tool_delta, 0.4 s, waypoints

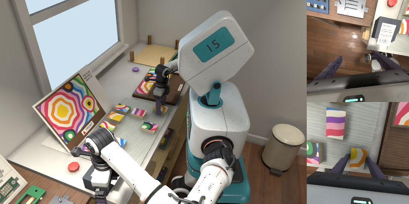R 51 917 1132, 0 100 0, 38 0 92, 72. L -142 752 467, 0 100 0, 7 0 100, 128. Base. Camera 1805, 0 61 79, 100 -1 0

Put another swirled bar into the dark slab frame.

R500500500500500500473 L500500500 B500500500
